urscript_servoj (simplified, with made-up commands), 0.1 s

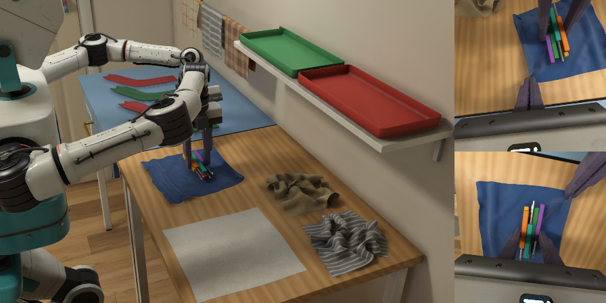R joints 102 2 -100 67 -74 86 -28, 504 28 813, -1 0 -100, 100 2 -1, 44. L joints 95 35 -98 68 -60 73 -62, 579 143 799, 1 -46 -89, -100 0 -1, 2. Torso joints 197. Base. Camera 96 -1138 1554, 34 80 -50, 92 -39 0
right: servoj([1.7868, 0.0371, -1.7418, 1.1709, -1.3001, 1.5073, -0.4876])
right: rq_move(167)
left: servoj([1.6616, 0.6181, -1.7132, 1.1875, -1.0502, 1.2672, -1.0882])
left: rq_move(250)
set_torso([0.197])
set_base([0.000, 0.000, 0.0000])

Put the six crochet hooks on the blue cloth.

right: servoj([1.7819, 0.0342, -1.7444, 1.1769, -1.3121, 1.4955, -0.5043])
right: rq_move(178)
left: rq_move(246)
set_base([0.000, 0.000, -0.0004])
